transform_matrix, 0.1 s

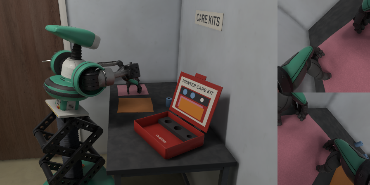R 566 105 17, 0 0 -100, 98 -21 0, 70, tips 15 4 124, 21 89 125, 4 90 125, -12 90 122, -27 92 108. L 661 265 14, 0 0 -100, -88 47 0, 69, tips 15 -4 124, 21 -89 125, 4 -89 125, -12 -90 122, -28 -92 108. Base. Camera -413 -1364 716, 53 76 -37, 82 -58 0
right matrix: 0.213 0.977 -0.004 0.566 0.977 -0.213 0.004 0.105 0.003 -0.005 -1.000 0.017; gripper: 0.070; thumb: 0.015 0.004 0.124; index: 0.021 0.089 0.125; middle: 0.004 0.090 0.125; ring: -0.012 0.090 0.122; little: -0.027 0.092 0.108
left matrix: -0.475 -0.880 0.003 0.661 -0.880 0.475 0.002 0.265 -0.004 -0.001 -1.000 0.014; gripper: 0.069; thumb: 0.015 -0.004 0.124; index: 0.021 -0.089 0.125; middle: 0.004 -0.089 0.125; ring: -0.012 -0.090 0.122; little: -0.028 -0.092 0.108
base: 0.000 0.000 0.000

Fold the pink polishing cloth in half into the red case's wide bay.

right matrix: 0.213 0.977 -0.005 0.566 0.977 -0.213 0.004 0.105 0.003 -0.006 -1.000 0.012; thumb: 0.015 0.005 0.124
left matrix: -0.475 -0.880 -0.002 0.660 -0.880 0.475 0.005 0.266 -0.003 0.004 -1.000 0.008; gripper: 0.070; thumb: 0.015 -0.005 0.125; middle: 0.004 -0.090 0.125
